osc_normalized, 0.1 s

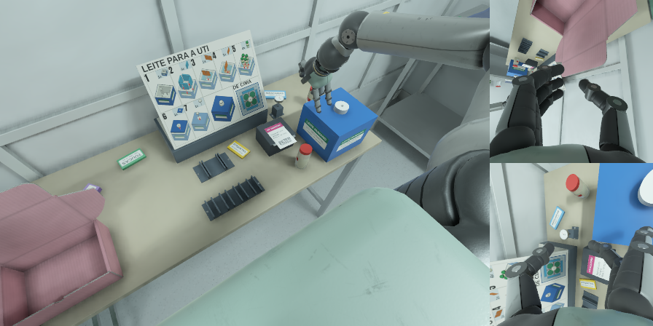R 599 -600 251, 50 -29 -82, -86 -10 -49, 54, tips 0 -37 145, 23 98 133, 0 35 147, -23 101 131. L 460 442 412, 44 -56 -70, 79 62 0, 24, tips 0 21 145, 23 -20 147, 0 -20 147, -23 -20 147. Base. Camera 115 -38 786, 48 -30 -82, -53 -85 0

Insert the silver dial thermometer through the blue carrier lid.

[0.039, 0.016, 0.000, -0.082, 0.051, 0.168, 0.14, 0.000, 0.000, 0.000, 0.000, 0.000, 0.000, 0.000, 0.000, 0.000, 0.000, 0.000, 0.000, 0.000, 0.000, 0.000, 0.000, 0.000, 0.000, 0.63, 0.000, 0.000, 0.000, 0.000, 0.000, 0.000, 0.000, 0.000, 0.000, 0.000, 0.000, 0.000, 0.000, 0.000, 0.000]
